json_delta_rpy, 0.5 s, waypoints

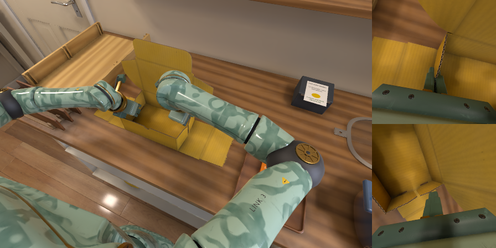R 530 -145 102, 44 -6 -90, 88 -18 44, 0. L 538 89 22, 49 -5 -87, -10 -99 0, 3. Base. Camera 144 -269 605, 55 20 -81, 32 -95 -3

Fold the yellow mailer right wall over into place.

{"right": {"position": {"x": -36.6, "y": -69.3, "z": 5.2}, "rotation": {"roll": 8.2, "pitch": 13.4, "yaw": -36.4}}, "left": {"position": {"x": -0.6, "y": -0.2, "z": -0.7}, "rotation": {"roll": 0.0, "pitch": -0.8, "yaw": 0.4}, "grip": 0.00}, "base": {"forward": 0.0, "left": 0.1, "turn_left": 0.0}}
